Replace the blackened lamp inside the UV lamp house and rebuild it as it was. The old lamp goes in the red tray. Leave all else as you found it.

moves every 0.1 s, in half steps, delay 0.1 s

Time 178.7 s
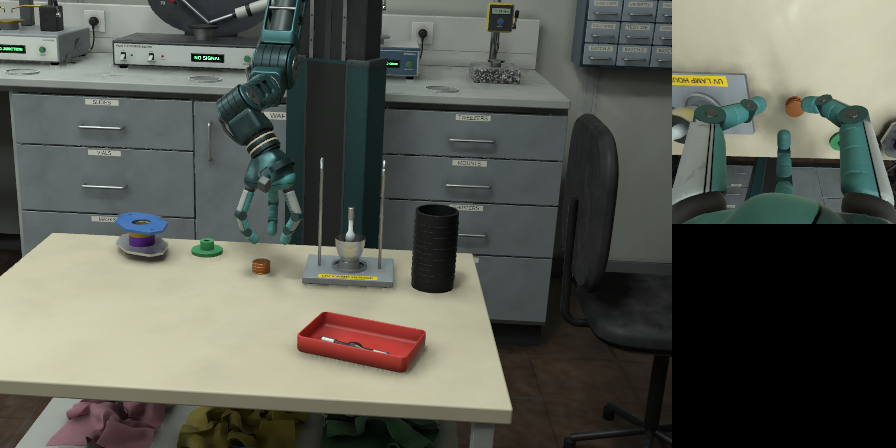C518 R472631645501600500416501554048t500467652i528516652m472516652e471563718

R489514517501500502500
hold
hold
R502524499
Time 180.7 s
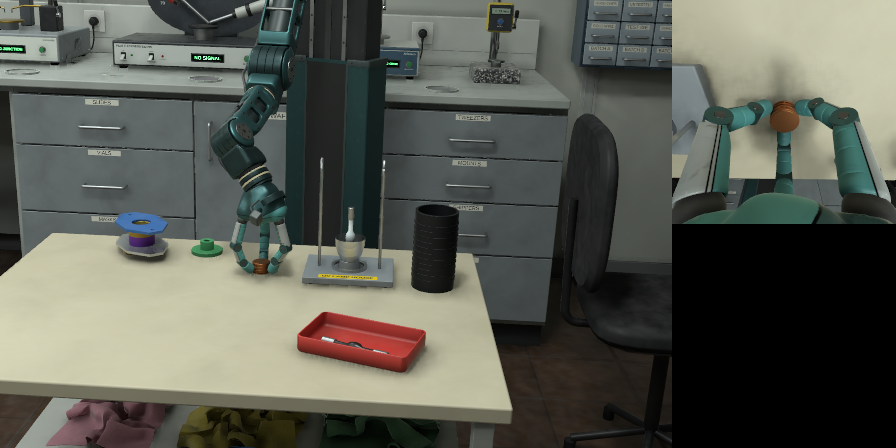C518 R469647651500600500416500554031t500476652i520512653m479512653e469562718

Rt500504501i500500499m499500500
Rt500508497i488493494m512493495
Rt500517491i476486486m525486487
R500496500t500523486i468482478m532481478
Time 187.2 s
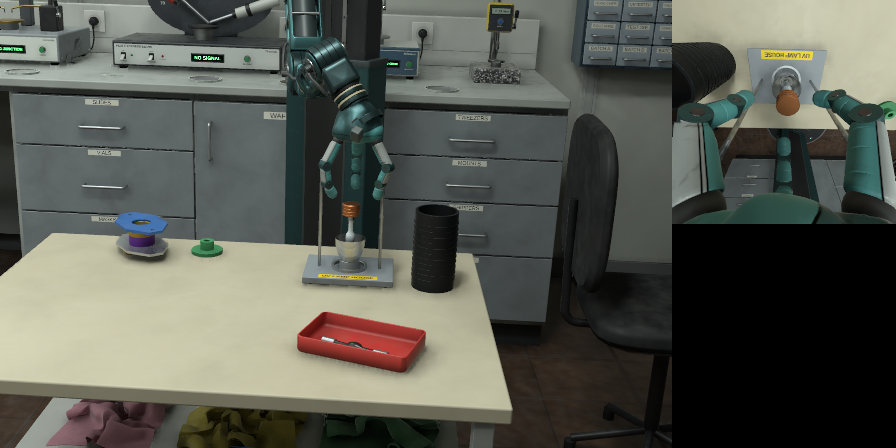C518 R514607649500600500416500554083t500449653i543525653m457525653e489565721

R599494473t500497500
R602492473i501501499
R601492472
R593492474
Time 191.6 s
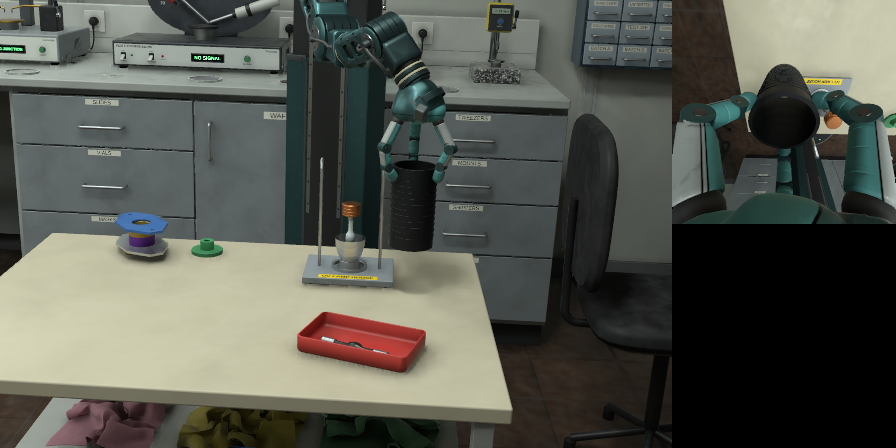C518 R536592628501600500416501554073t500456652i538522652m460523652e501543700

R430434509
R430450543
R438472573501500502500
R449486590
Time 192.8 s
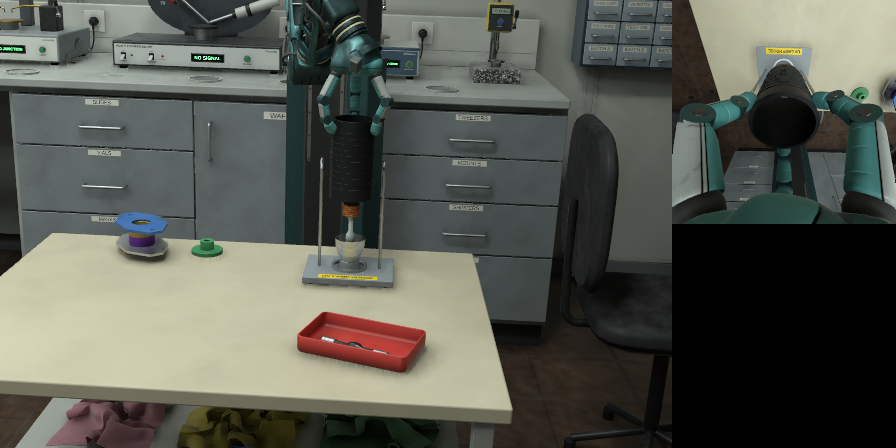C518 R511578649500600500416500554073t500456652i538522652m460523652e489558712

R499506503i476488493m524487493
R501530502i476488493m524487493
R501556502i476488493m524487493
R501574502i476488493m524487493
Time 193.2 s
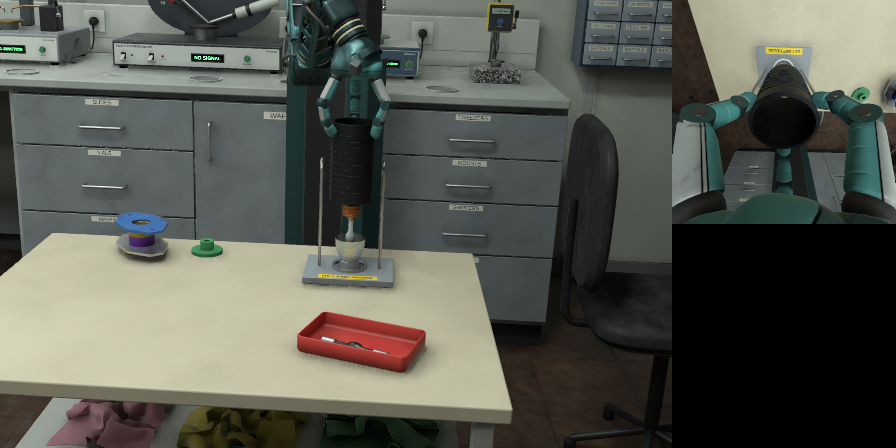C518 R511580649500600500416500554073t500456652i538522652m460523652e488559713

R499580503i476488493m524487493
R499582503501500497500i476489493m524487493
R499578503i476489493m524487493
R499570503i476489493m524487493
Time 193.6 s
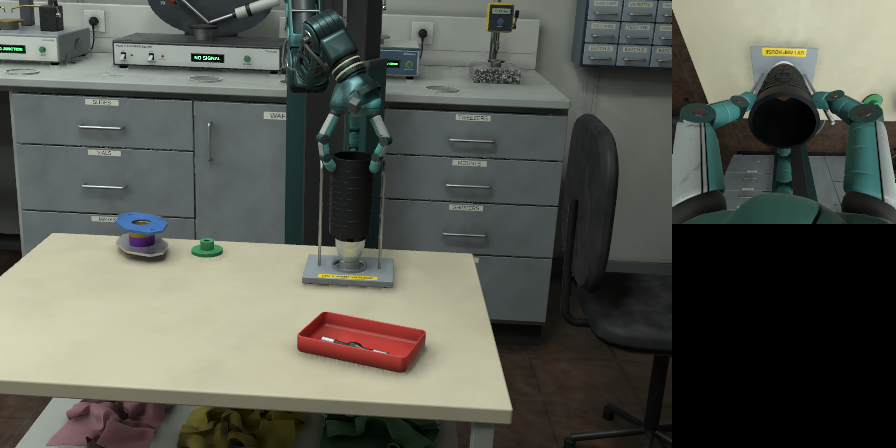C518 R511597649500600501416500554073t500456652i538522652m460523652e487564719

R501554502i476489493m525487493
R500526500i476489493m525487493
Ri476489493m525488493
Ri476489493m525488493
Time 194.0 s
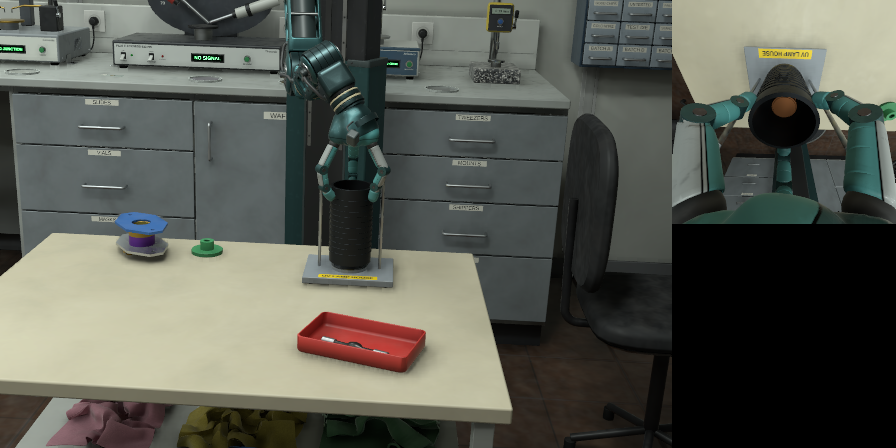C518 R511610649501600501416500554073t500456652i538522652m460523652e487566723

Ri476489493m525488493
Ri476489493m525488493
Ri476489493m525488493
R500504500i476489493m525488493
R500514500i476489493m525488493
R501518502i476489493m525488493
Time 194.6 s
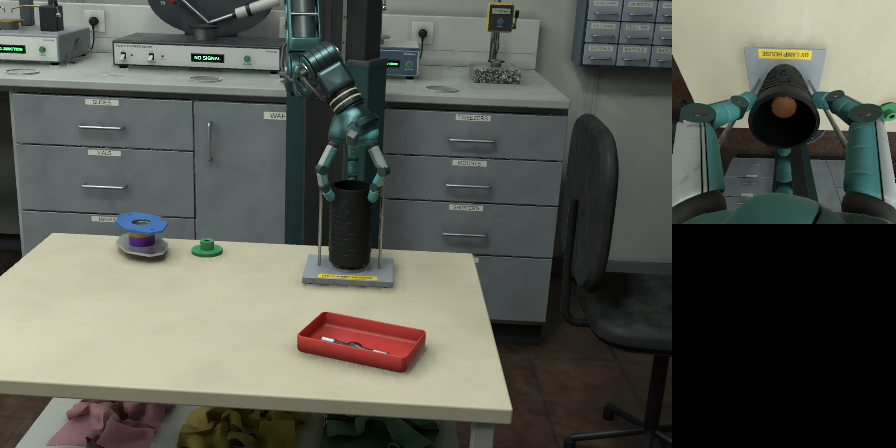C518 R511610649501600500416501554073t500456652i538522652m460523652e487566723

R501516502i476489493m525488493
R500510500i476489493m525488493
R500504500i476489493m525488493
Ri476489493m525488493
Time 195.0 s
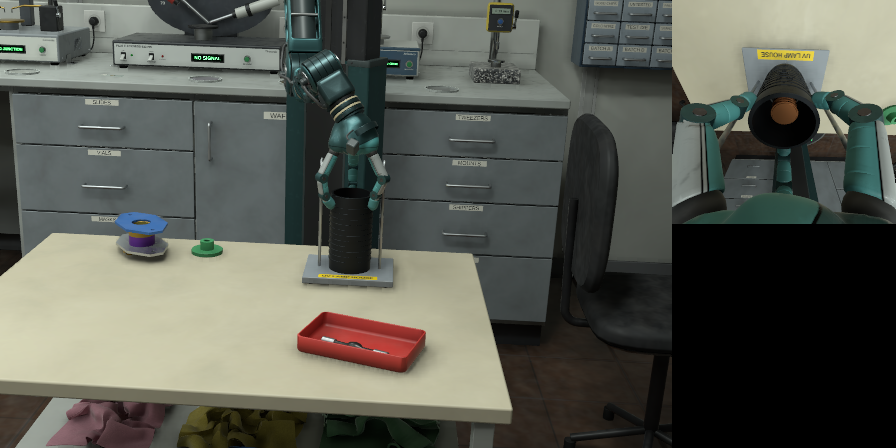C518 R511613649501600500416501554073t500456652i538522652m460523652e487566723

Ri476489493m525488493
R500504500t500516496i478490494m522489494
Rt500507499i490496498m510495498
R500500500t500499500i500500501m500500501
Rt500499500i501500500m499500500
Rt500499500i501501500m499501500
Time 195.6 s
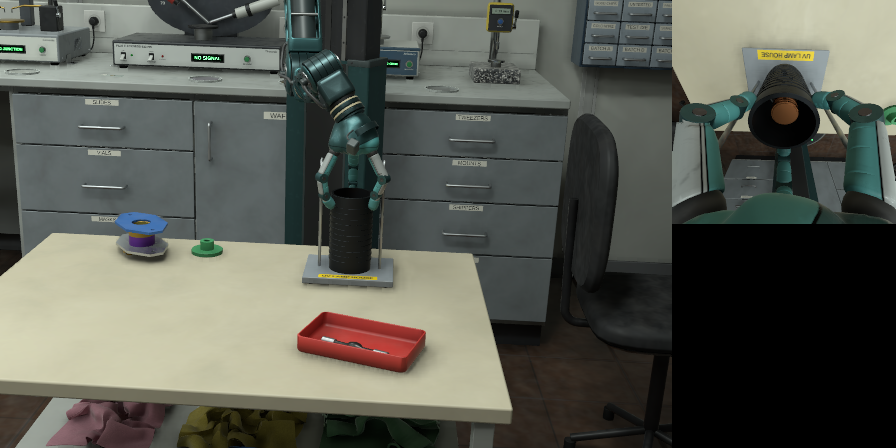C518 R511613649501600500416501554075t500455652i539522652m459524652e487566723

Rt500498500i501501500m499501500
Rt500496500i503502500m497502500
Rt500490500i508505500m492504500
R498496501t500498500i503501500m499501500
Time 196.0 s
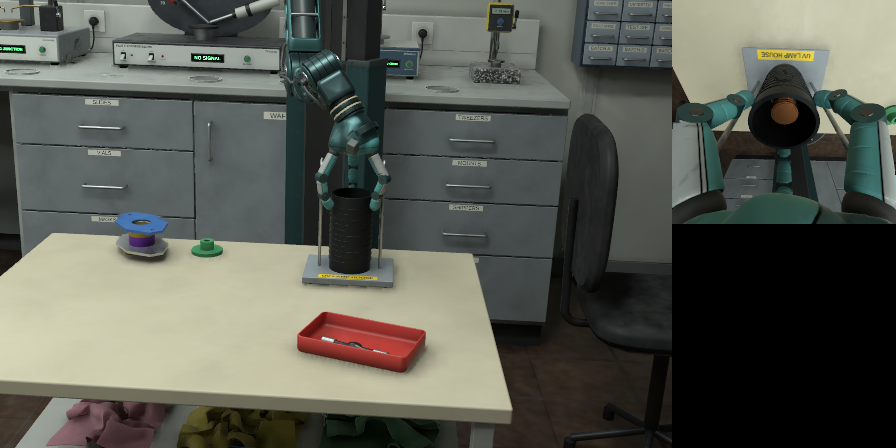C518 R511613649501600500416501554082t500451652i542524652m456526653e487566723

R498476501t500495500i505503500m496502500
R500450500t500492500i508505500m493504500
R497434499t500486500i513507500m488507500
R490434503t500487500i512507500m489506500
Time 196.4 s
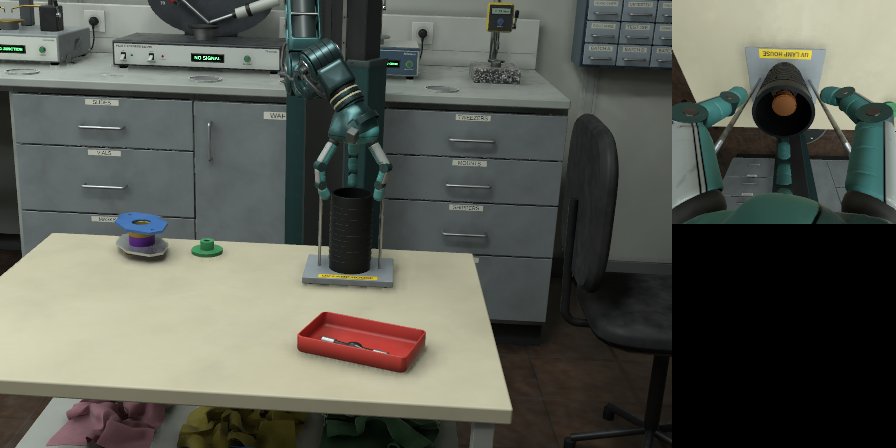C518 R511606649501600500416501554100t500442652i550529653m449530653e487566722

R464462509500508500500i507504500m494503500
R434494514500518500500
R409518521503524501500
R396524523501526502500
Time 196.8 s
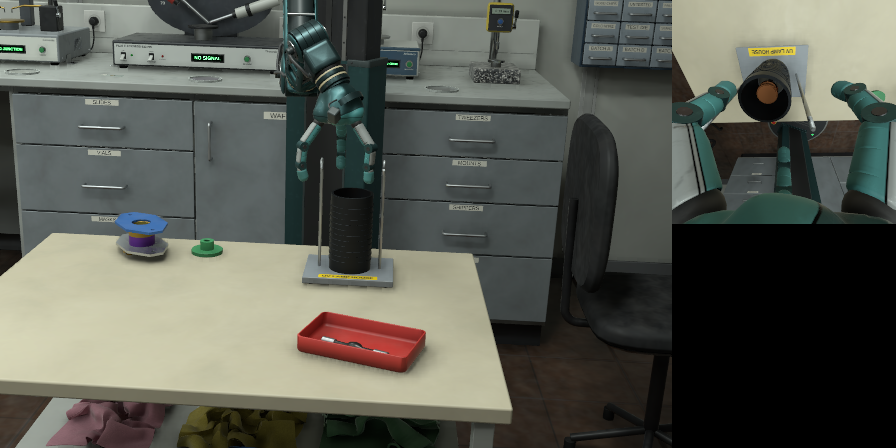C518 R502600651501600500421501561120t500431652i559534653m441534653e484566723

R393526525500528500500
R394526524500528500500
R394526524501526502500
R394526522501526502500
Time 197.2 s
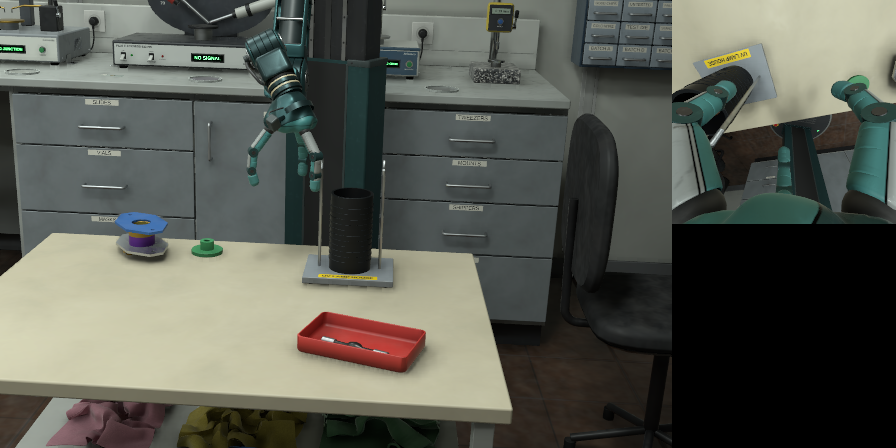C518 R479606657502600500434501575120t500431652i559534653m441534653e477570731

R394526522501526502500
R394526524499526503500
R394526524499526503500
R394524524501528502500
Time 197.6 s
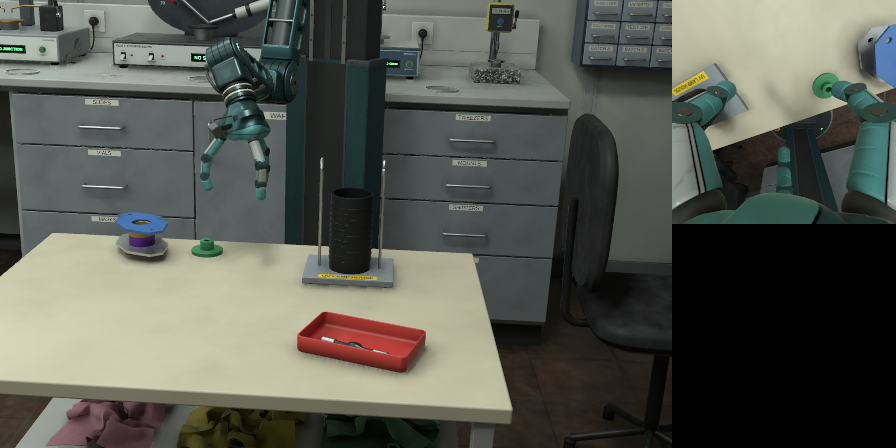C518 R457611662501600500450501586120t500431652i559534653m441534653e470572736

R394524524501528502500
R394526522500526500500
R394526524500526500500
R394524524499526503500
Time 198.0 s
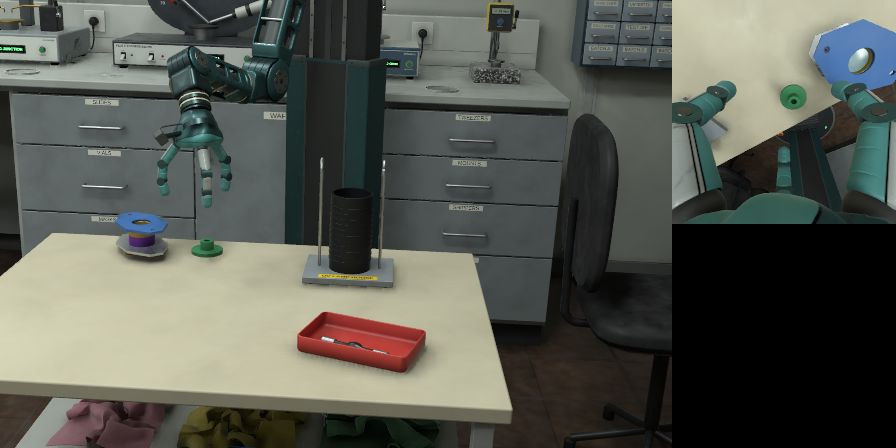C518 R435617667501600500468500595120t500431652i559534653m441534653e464571738

R394524522499526503500
R396524523501526502500
R406522520501524502500
R421520519501520502500
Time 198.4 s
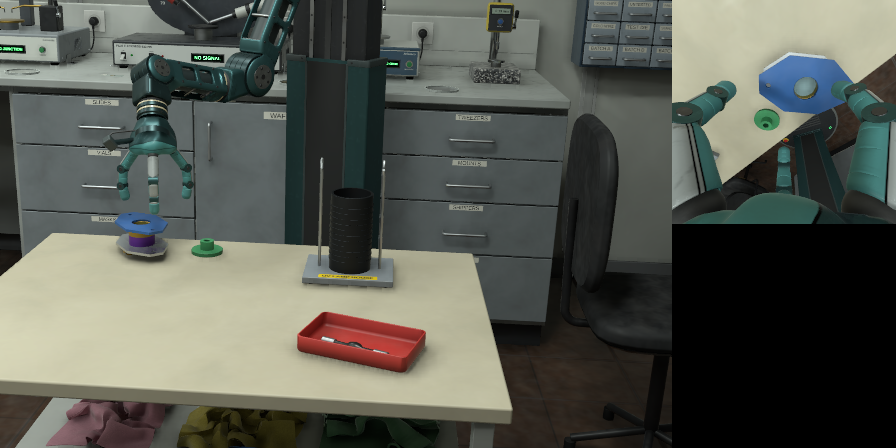C518 R413622672501600500486500599120t500431652i559534653m441534653e455569737

R453510510499512503500
R483502503
hold
R503500501500500500500
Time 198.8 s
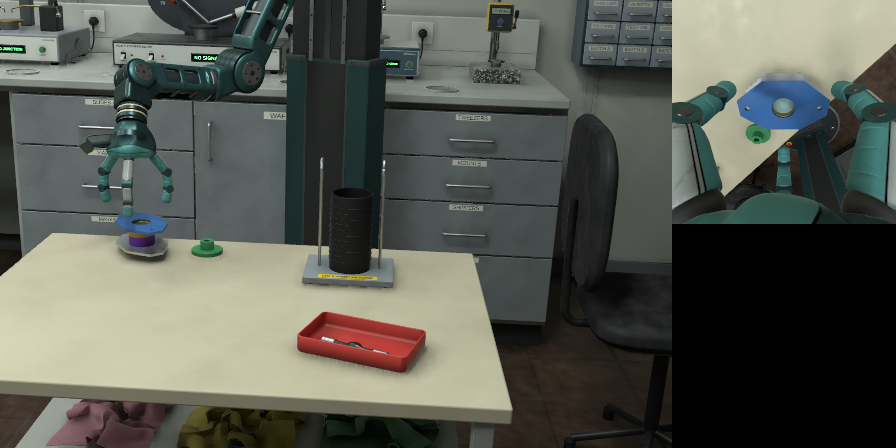C518 R404624673500600500494500600120t500431652i559534653m441534653e450567737

R503502501
R500522500
R502546499
R503556501
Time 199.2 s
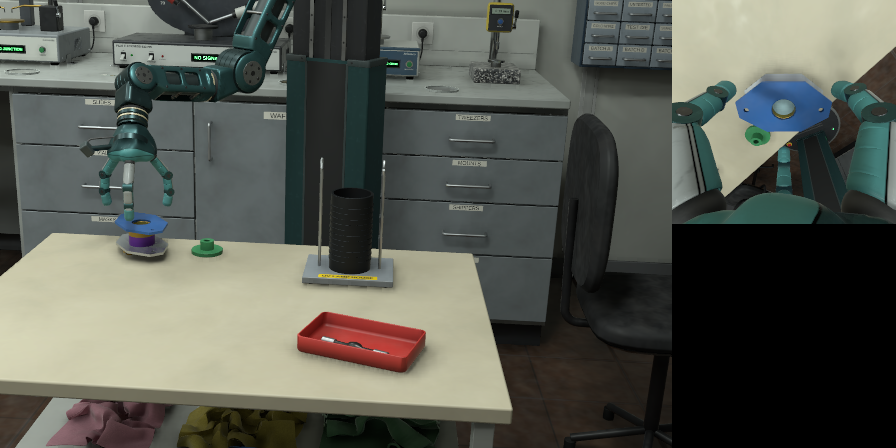C518 R404627673500600500494500600120t500431652i559534653m441534653e451567737

R503554501
R500552500
R500550500
R498548501
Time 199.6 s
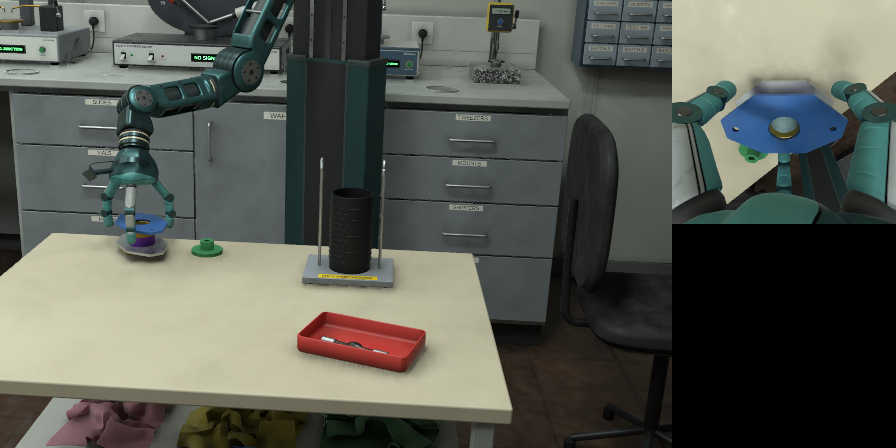C518 R405639673500600500494500600120t500431652i559534653m441534653e450566736

R500544500
R500528500
R500510500
hold
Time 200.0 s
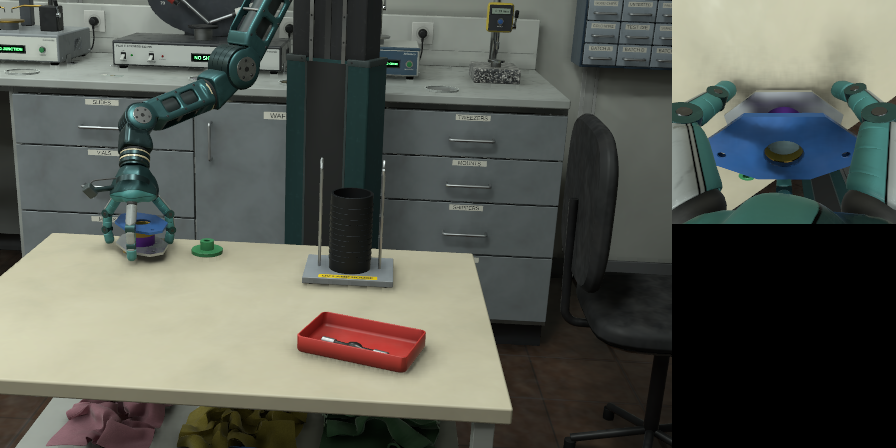C518 R404646673500600500494500600120t500431652i559534653m441534653e448564734

hold
R500500500t500508500i496498500m503498500
R499502498
R499502498t500505500i496498500
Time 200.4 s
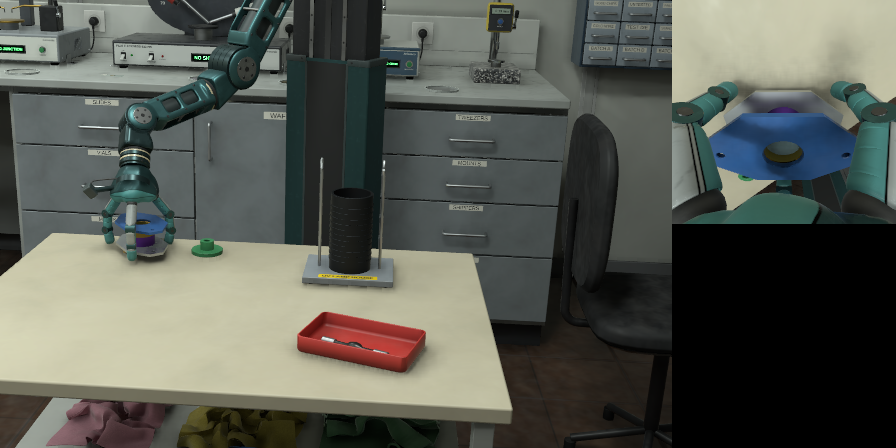C518 R405646674500600500494500600115t500436652i557533653m442533653e448564734

Ri496498500m503498500
Ri496498500
Rt500501500i496498500m503498500
Rt500502500i496498500m503498500
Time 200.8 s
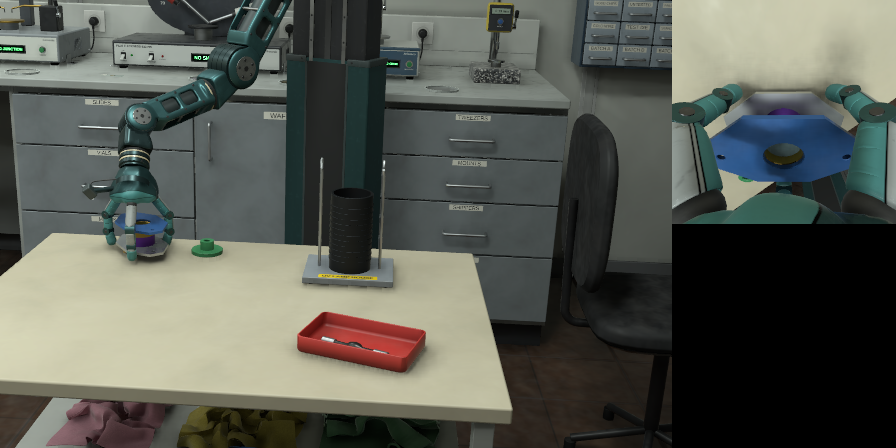C518 R404646673500600500494500600107t500438652i553530653m445532653e447564734

Rt500503500i496498500m499500500
Rt500503500i496498500
Rt500503500i496498500
Rt500503500i501500500
hold
Rt500501500i495497500m504498500
Rt500510500i484491499m515491500
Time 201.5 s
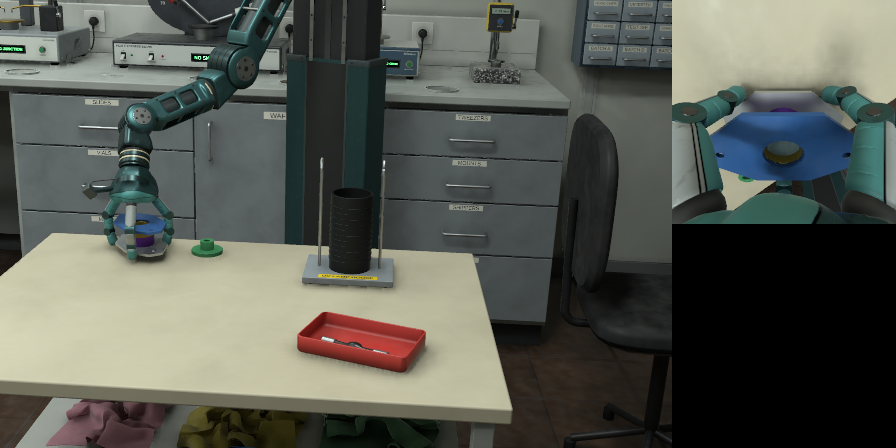C518 R404646673500600500494500600102t500443652i550529653m445532653e447564734

Rt500518499i474485496m525486498
Rt500520497i473484494m527485497
hold
Rt500518498m527484497
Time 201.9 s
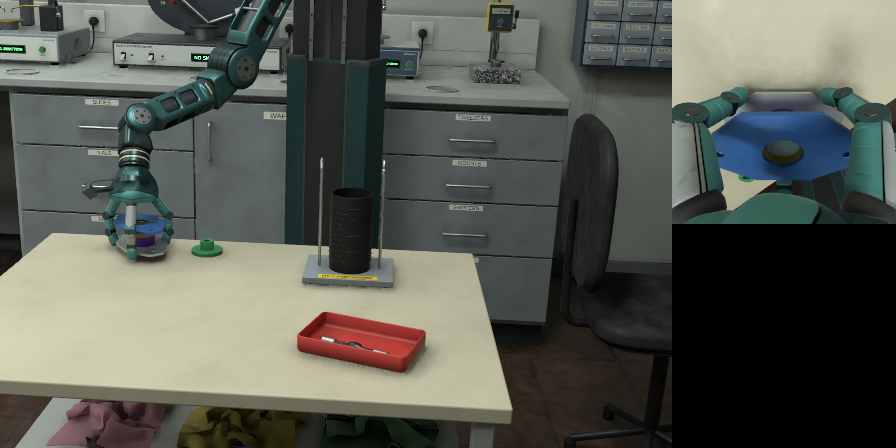C518 R404646673500600500494500600095t500446652i546526653m447531653e447564734

R500500500
Ri476486495m527484497
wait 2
R499480498
R500460500
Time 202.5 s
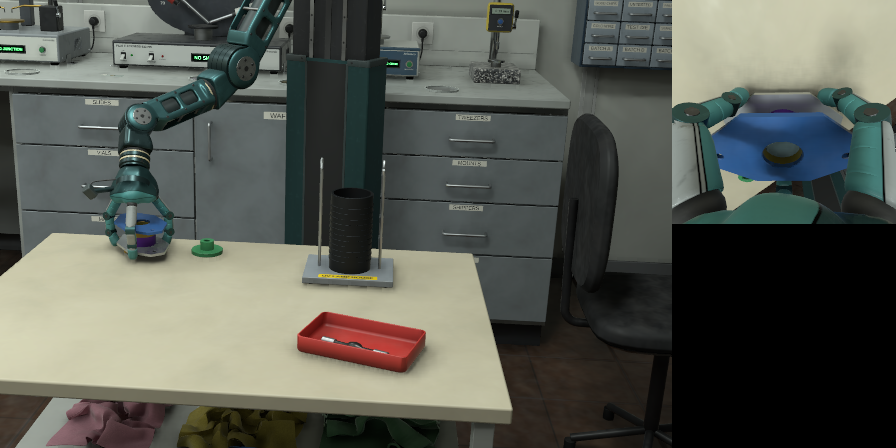C518 R404646673500600500494500600095t500446652i545526652m446531653e447564734

R503452498
R512452498500498500500
R533454493502492499500i475487495m528483497
R551450485500486500500i475487495m527483497
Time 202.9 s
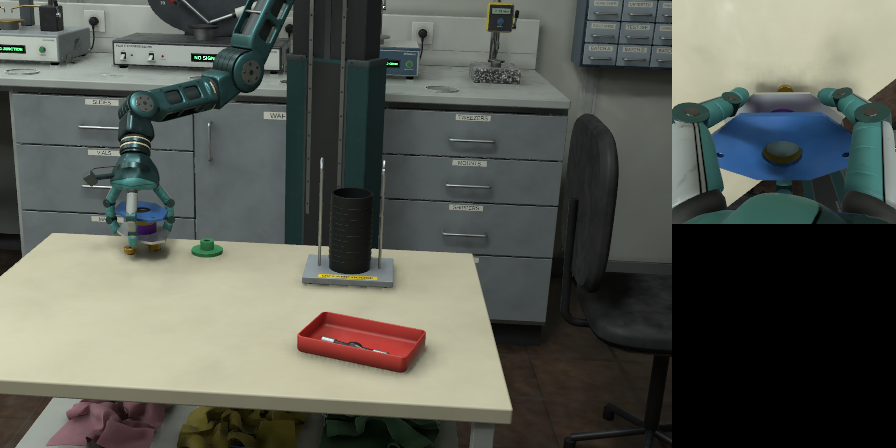C518 R406639673500600500493500600095t500446652i545526652m446531653e451567736

R568448483500482500500i475487495m527483497
R576442481500480500500i475488495m527483497
R581440480502480499500i475488495m527483497
R581438480501480497500i475488495m527483497
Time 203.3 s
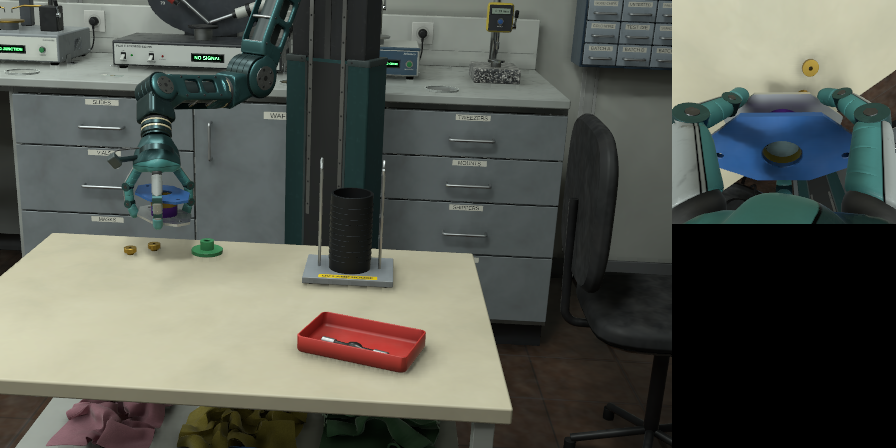C518 R418628670499600500481500598095t500446652i545526652m446531653e458570738

R580438479499480498500i475488495m527483497
R580438479499478498500i475488495m527482497
R580438479502478499500i475488495m527482497
R580438479502480499500i475488495m527482497
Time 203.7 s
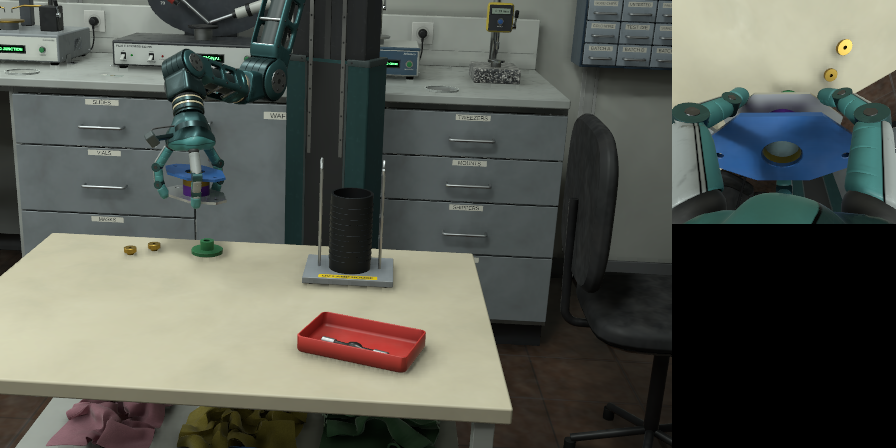C518 R435616666500600500467500594095t500446652i545526652m446531653e464571738

R581440480499480498500i475489495m527482497
R581440480499478498500i475489495m527482497
R581438480502478499500i475489495m527482497
R578438480502480499500i475489495m527482497
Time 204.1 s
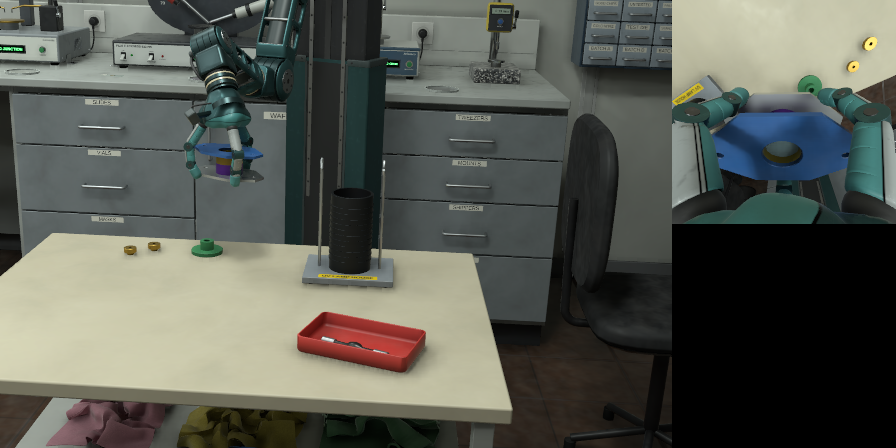C518 R452604661500600500452500588095t500446652i545526652m446531653e468571734

R580440479499480498500i475489495m527482497
R582444480499478498500i474489495m527482497
R585448480502476499500t499517498i474489495m527482497
R587456479502476499500t499517498i474489495m527481497
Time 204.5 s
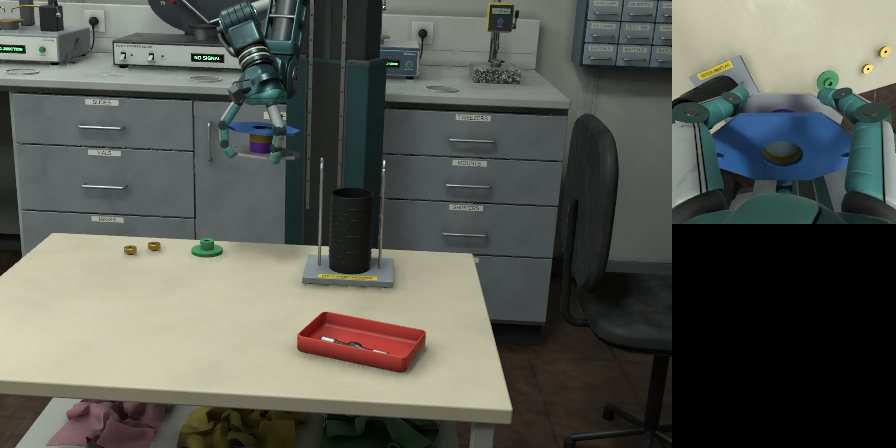C518 R469592657500600499439500579095t500446653i545526652m446531653e472568727

R592466476499478498500t499517498i475490495m527481497
R597476476499480498500t499517498i475490495m527481497
R597486476502482499500t499517498i475490495m527481497
R595492477500480500500t499517498i475490496m527481497
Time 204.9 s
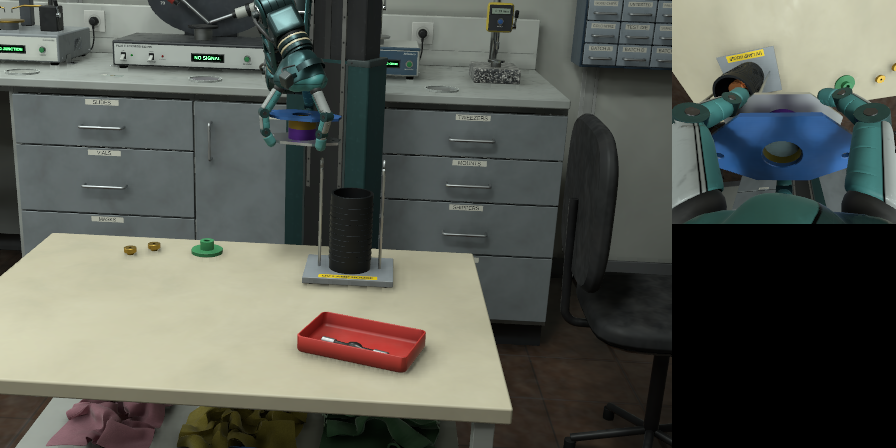C518 R489585652500600500427500569095t500446652i545526652m446531653e479564719

R589496478499480498500t499517498i475490496m527481497
R577502482499482498500t499517498i475490496m527481497
R552516487499488498500t499517498i475490496m527481497
R528528493t499517498i475491496m527481497
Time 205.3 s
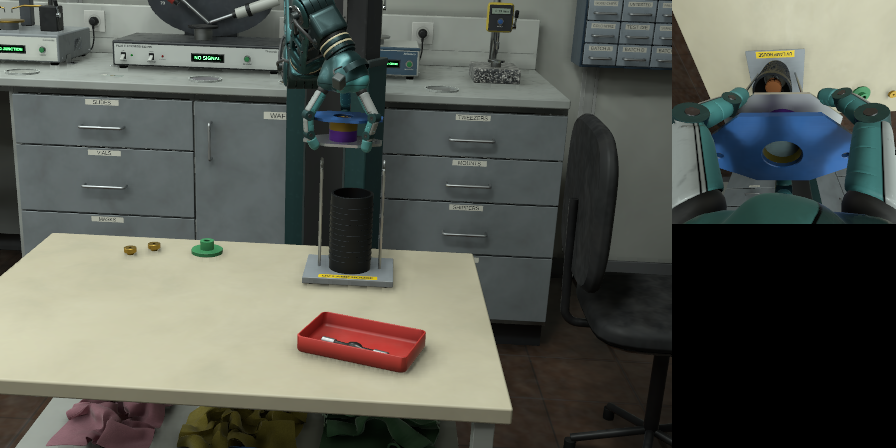C518 R507585647500600500418500558095t500446652i545526653m446531653e487560714

R509520500t499517498i475491496m527481497
R501504502t499517498i475491496m527481497
Rt499517498i475491496m527481497
Rt499517498i475491496m527481497
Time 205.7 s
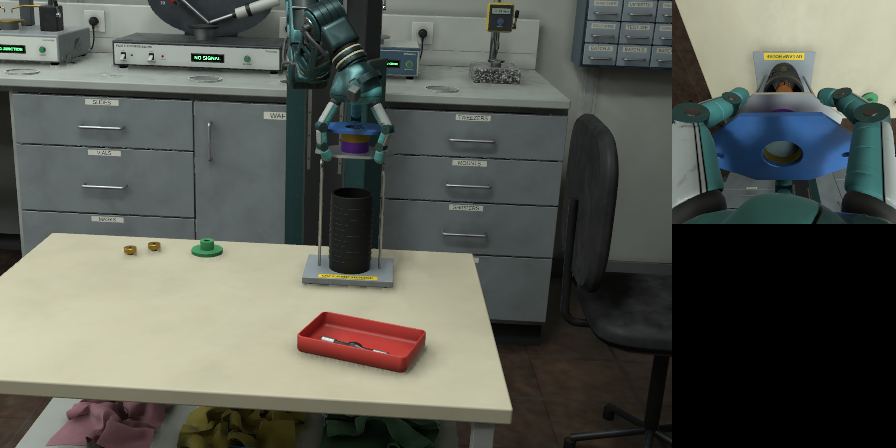C518 R511590646500600500417500556095t500446652i545526653m446531653e488561715

Rt499517498i475491496m527481497
Rt499517498i475491496m527481497
R498500501498500501500t499517498i475492496m527481497
R497504502494502501500t499517498i476492496m527481497
R497508504491502500500t499517498i476492496m527481497
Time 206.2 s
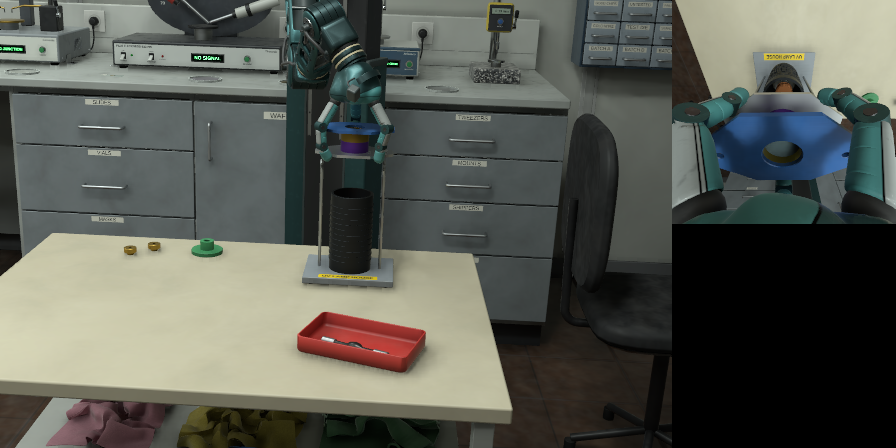C518 R511590646500600499417500556095t500446652i545526653m446531653e488561716

R497508504493502499500t499517498i476492496m527480497
R498508501t499517498i476492496m527480497
R498506501t499517498i476492496m527481497
R500504500t499517498i476492496m527480497
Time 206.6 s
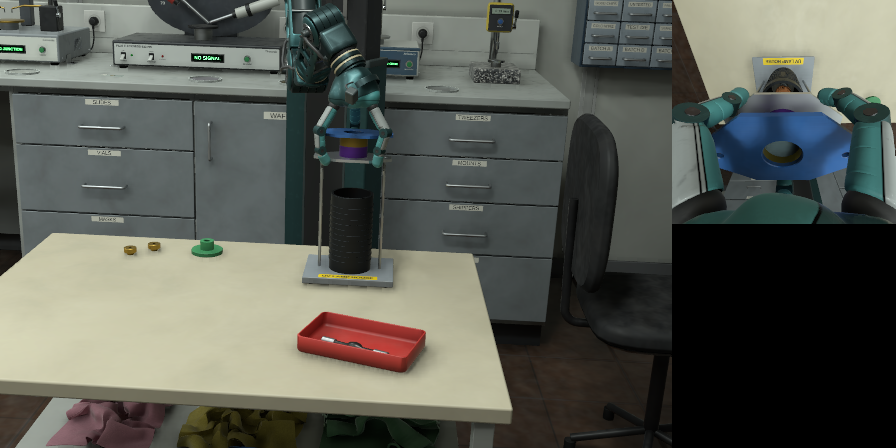C518 R511592647500600494418503557095t500446652i545526653m446531653e488563719

Rt499517498i476492496m527480497
Rt499517498i476493496m527480497
Rt499517498i476493496m527480497
Rt499517498i476493496m527480497
Rt499517498i476493496m527480497
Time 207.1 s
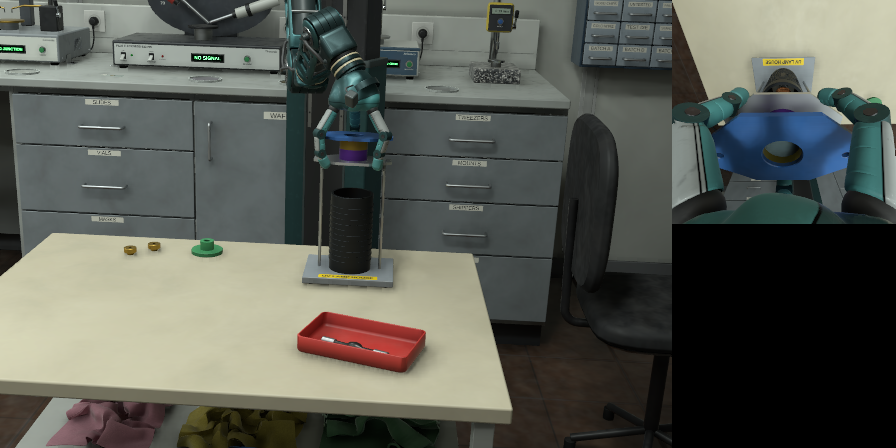C518 R511593646500600494418503557095t500446652i545526653m446531653e488564719

R500498500t499517498i476493496m527480497
R498514501t499517498i476493496m527480496
R499532503t499517498i476493496m527480496
R499542503500502500500t499517498i476494496m527480496
R501540502t499517498i477494496m527480496
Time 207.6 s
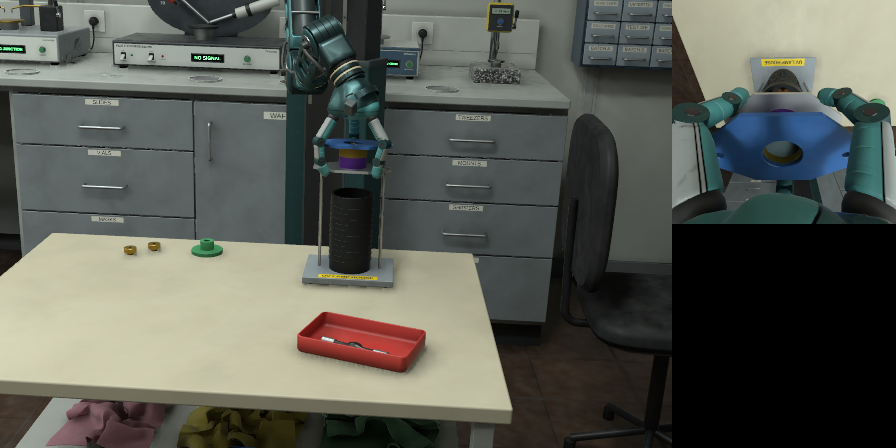C518 R511598647500600495418503557095t500446652i545526653m446531653e487564720

R500530500t499517498i477494496m527480496
R501520502t499516498i477494496m527480496
R498508501t499516498i477494496m527480496
R499500503t499516498i477494496m527480496
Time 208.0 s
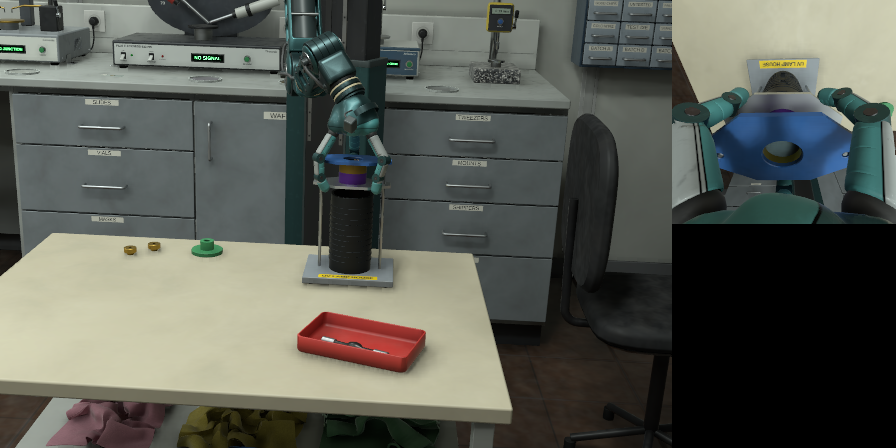C518 R511605647500600495418503558095t500446652i545526653m446531653e487566723

Rt499516498i477494496m527480496
Rt499516498i477494496m527480496
Rt499516498i477495496m527480496
Rt499516498i477495496m527480496
R500500500502500499500t499513498i480497497m521483498
R500508500506500499500t499511499i482499498m518484499
R499514498509500500500t499509499i484500498m516485499
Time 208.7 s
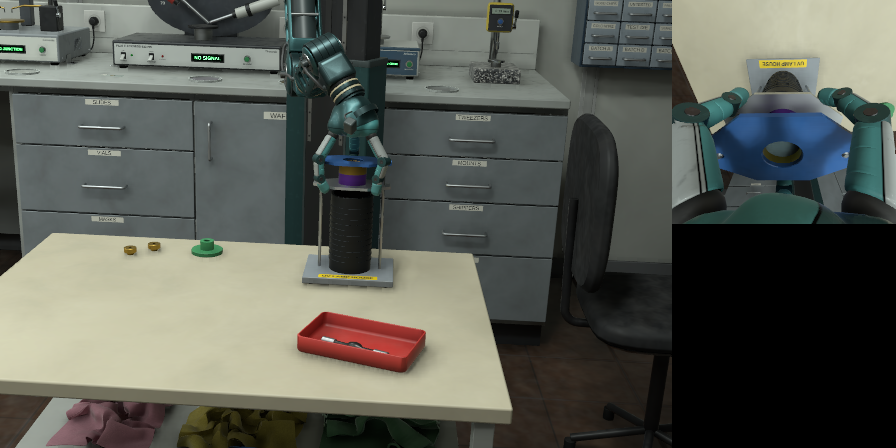C518 R511605647500600495418503558095t500446652i545526653m446531653e487566723

R499516498509500500500t499508499i485501498m515486499
R500512500t499508500i486501499m513486500
R500504500t499507500i487501499m513487500
Rt499507500i488501499m512487500
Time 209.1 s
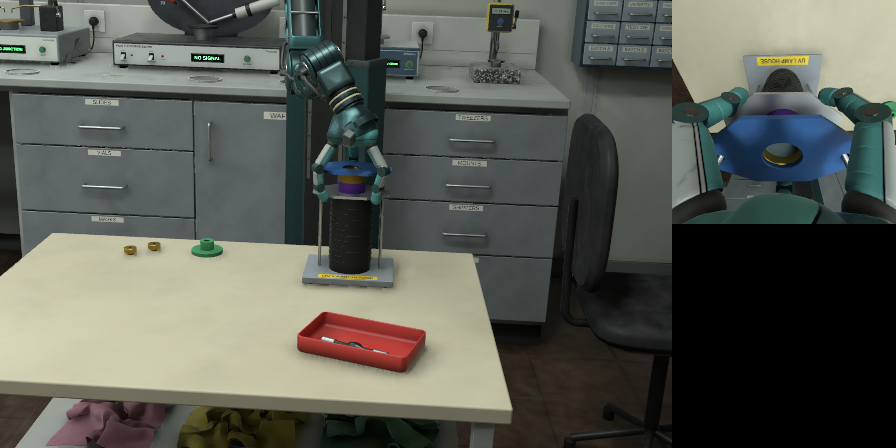C518 R511609646500600500418500558096t500446652i546527652m446531653e487565721

Rt499507500i488501500m511487500
Ri488501500m512487500
R501502502t500503500i494500500m506493500
R501500502t500499500i500500499m501500500
Ri501500500m499500500
R500500500t500499500i501501500m499501500
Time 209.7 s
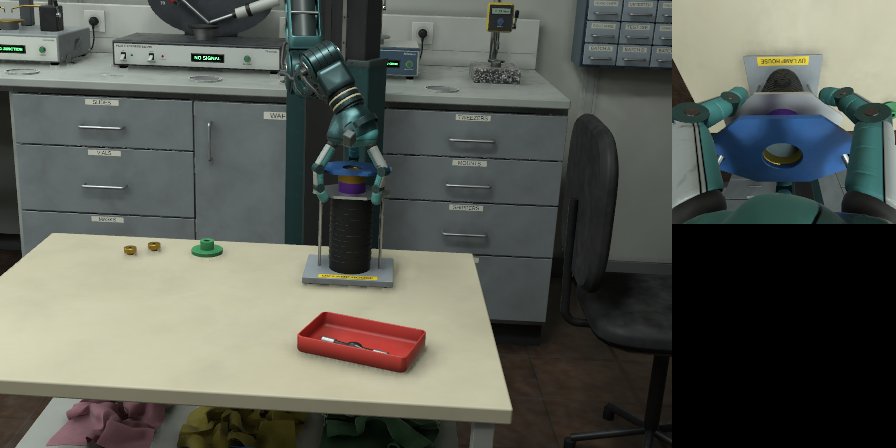C518 R511609646500600500418500558099t500444653i547527652m445532653e487565721

Rt500498500i501501500m498501500
Rt500497500i502501500m498501500
Rt500490500i509505500m493504500
R498498501t500489500i511506500m492505500
R500476500m495503500
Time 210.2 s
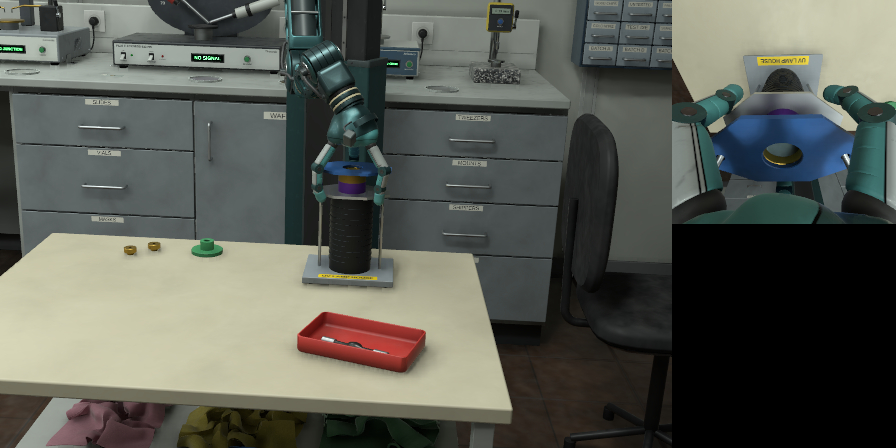C518 R511609646500600500418500558113t500437653i553531653m440535653e487565721

R500446500m499500500
R500428500m502499500
R500428500m503498500
R500448500
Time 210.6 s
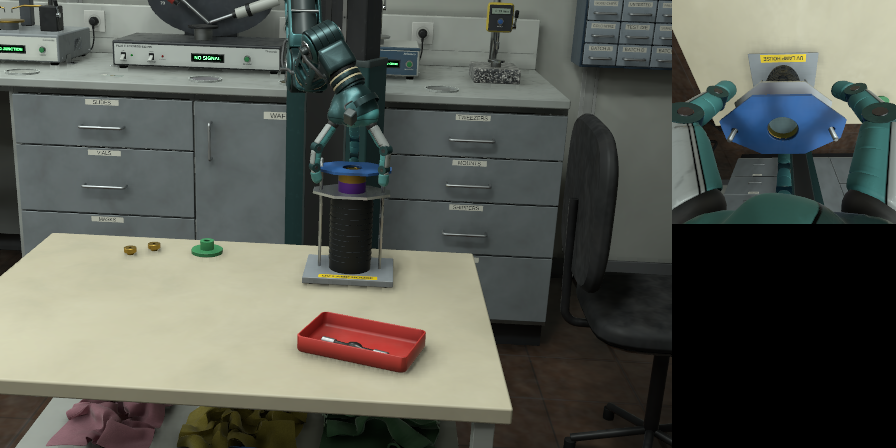C518 R511598647500600500418500558122t500431653i559534652m438536653e487563719

R500478500
hold
hold
R467500498500506500500t500503500i497498500m503499500
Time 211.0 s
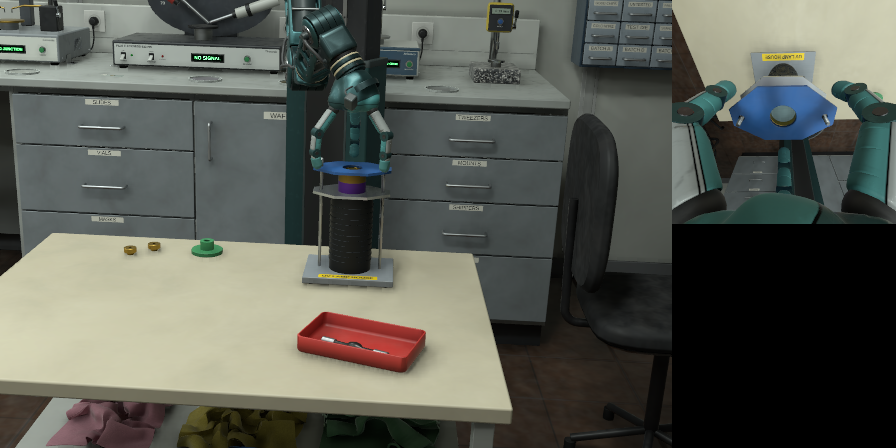C518 R511593646500600500418500558121t500431653i559534652m440535653e488562717

R431498495500514500500t500509500i492495500m507496500
R405500493500520500500t500511500i489494500m510494500
R394502495500522500500t500509500i489494500m510494500
R393508500500520500500t500505500i489494500m510494500
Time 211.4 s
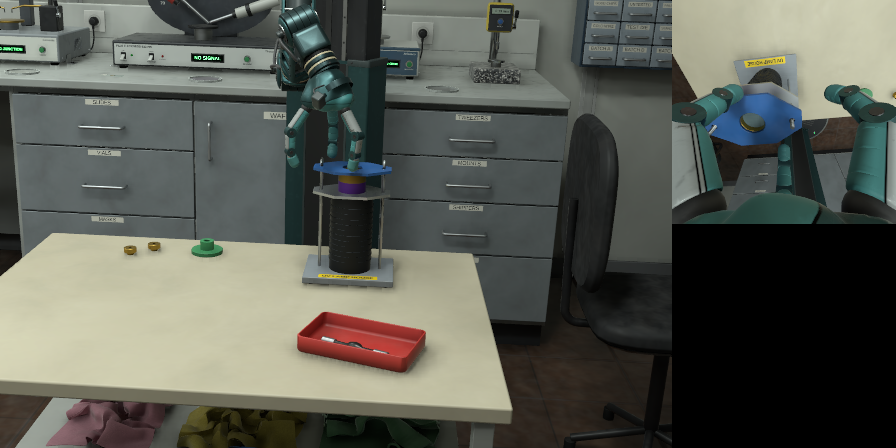C518 R496593645500600500425500566102t500441653i550529652m448530653e483563717

R395516505501520502500t500504500i489494500m510494500
R399526515501522502500t500505500i490494500m510494500
R401534523501524502500t500507500i490494500m510494500
R408542533500524500500t500508500i490494500m511494500
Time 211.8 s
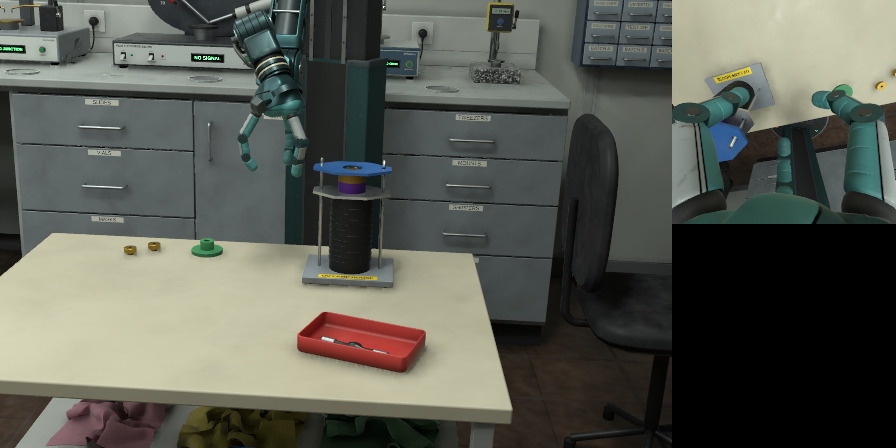C518 R474597647500600500436500577079t500447653i538522652m460523653e474564720

R414548539500524500500t500512500i490494500m511494500
R418554541500524500500t500512500i490494500m511494500
R419554543499524503500t500512500i496497500m506496500
R419554543499522503500t500513500i495497500m505497500
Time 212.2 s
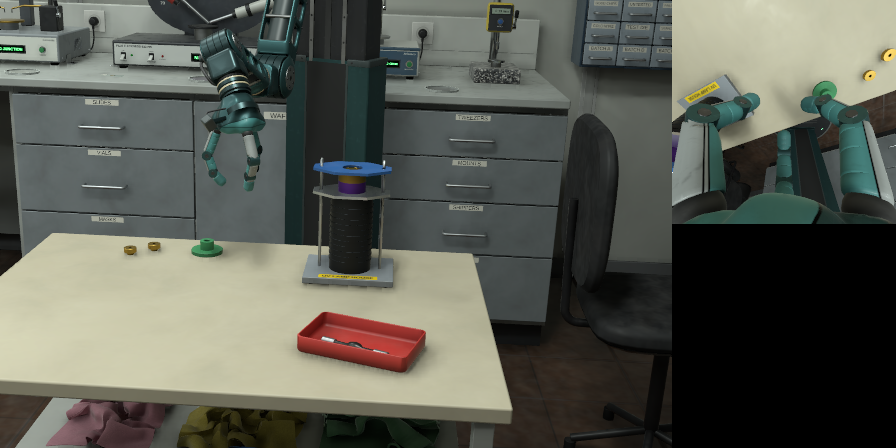C518 R456608655501600500451500587051t500461653i526515653m472516653e468568729

R419554543501522502500t500502499i497498499m503498499
R419556543501522502500t500504498i491495497m509495497
R419556543500522500500t500505500i499500500m502499500
R419554543500522500500t500504499i498499499m502499499
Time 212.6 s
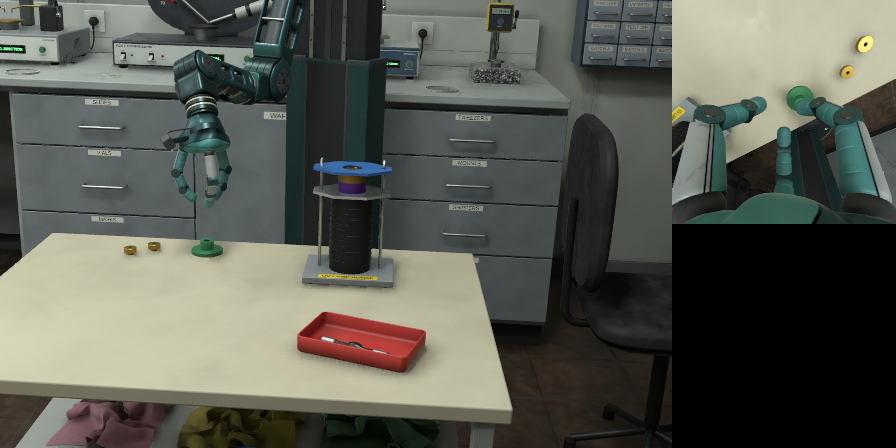C518 R439619664500600500466500594035t500469652i520512651m479512651e465571737

R420554542501522502500t500506499i495497498m506497498
R420556542499522503500t500502501i502501501m498501501
R420554542499522503500t500502500i499499500m502499500
R429546537500520500500t500499501i505503502m496502502
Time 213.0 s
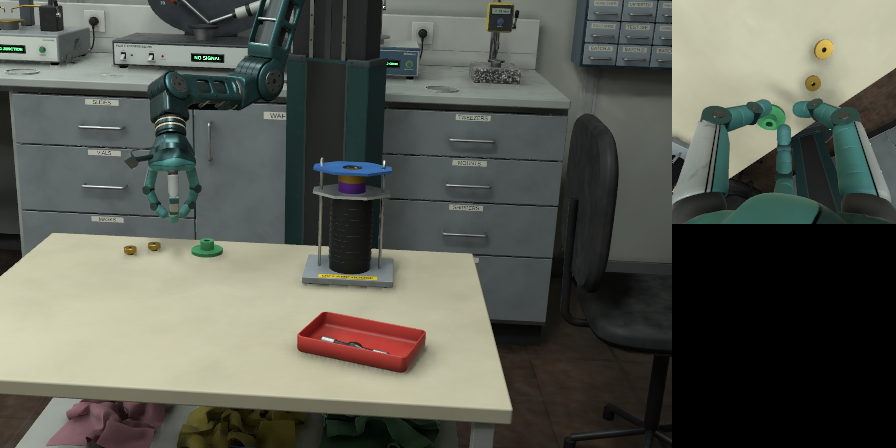C518 R422631673500600500481500598030t500474652i519511651m480511651e461572741

R441538530500516500500i503502501
R466522517m497502501
hold
hold
